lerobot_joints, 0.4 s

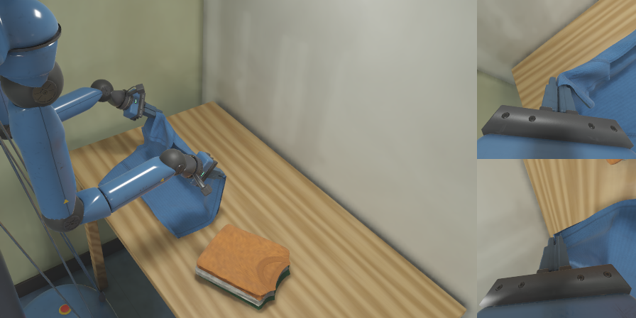R joints -5 -6 101 2 -44 -85, 571 -168 988, 78 9 -62, -63 6 -78, 3. L joints 8 -6 100 27 -45 110, 568 212 989, 78 -21 -58, -54 -69 -48, 6. Torso joints 834. Base. Camera -120 -1109 2016, 49 60 -64, 80 -59 6
{"right_j1.pos": -4.9, "right_j2.pos": -5.9, "right_j3.pos": 101.5, "right_j4.pos": 2.2, "right_j5.pos": -44.0, "right_j6.pos": -85.0, "right_grip.pos": 3, "left_j1.pos": 8.0, "left_j2.pos": -6.3, "left_j3.pos": 100.4, "left_j4.pos": 26.6, "left_j5.pos": -45.3, "left_j6.pos": 110.4, "left_grip.pos": 7, "t1.pos": 834.1, "forward.pos": 0.0, "left.pos": 0.0, "turn_left.pos": 0.0}

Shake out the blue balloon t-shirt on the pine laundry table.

{"right_j1.pos": -3.3, "right_j2.pos": -8.2, "right_j3.pos": 103.6, "right_j4.pos": 3.2, "right_j5.pos": -43.9, "right_j6.pos": -86.2, "right_grip.pos": 3, "left_j1.pos": 6.6, "left_j2.pos": -7.8, "left_j3.pos": 102.0, "left_j4.pos": 26.0, "left_j5.pos": -45.3, "left_j6.pos": 111.1, "left_grip.pos": 5, "t1.pos": 834.1, "forward.pos": 11.0, "left.pos": 5.8, "turn_left.pos": 0.6}
